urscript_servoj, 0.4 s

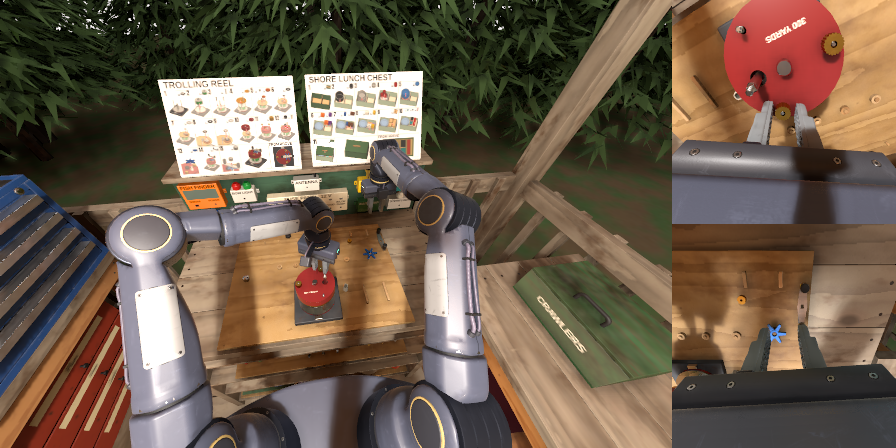R joints 1 57 8 39 -27 87 1, 656 -240 184, -1 0 -100, 9 -100 0, 31. L joints -4 54 44 88 -53 74 -144, 461 -18 135, 0 0 -100, 49 87 0, 25. Torso joints 566. Base. Camera 55 -12 723, 71 -10 -70, -14 -99 0
servoj([0.0139, 0.9931, 0.1344, 0.6730, -0.4670, 1.5124, 0.0104]) # right
rq_move(182) # right
servoj([-0.0620, 0.9441, 0.7695, 1.5441, -0.9287, 1.2865, -2.5168]) # left
rq_move(197) # left
set_torso([0.566])
set_base([0.000, 0.000, 0.0000])

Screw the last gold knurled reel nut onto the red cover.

servoj([-0.0779, 0.9053, 0.7811, 1.4968, -0.8824, 1.3464, -2.4955]) # left
set_base([0.000, 0.000, 0.0001])
